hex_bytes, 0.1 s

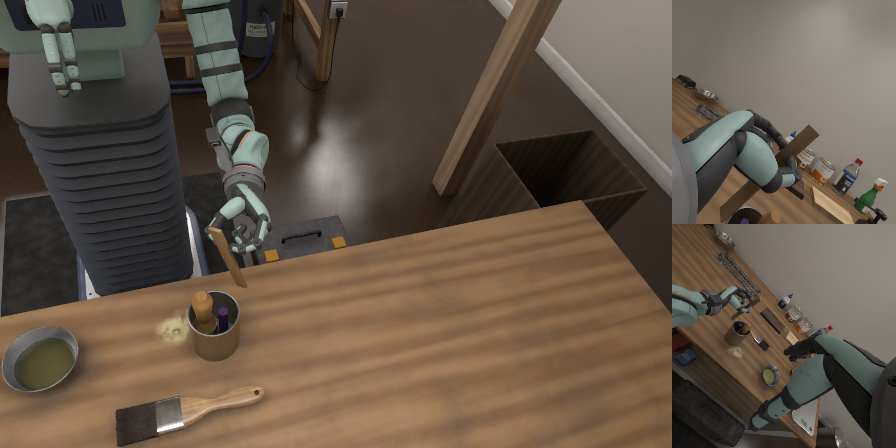R -285 425 554, 0 100 0, 33 0 -94, 81, tips 13 -10 103, 18 89 104, 3 90 105. L -67 563 376, -49 9 -87, -85 16 49, 7, tips 15 -24 91, 15 -51 91, 5 -38 53. Camera 808, 12 78 61, 99 -16 0

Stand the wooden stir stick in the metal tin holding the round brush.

80080080080080080000080080080080080080080080080080980E80F88688478EFFF800800800800800800800800800
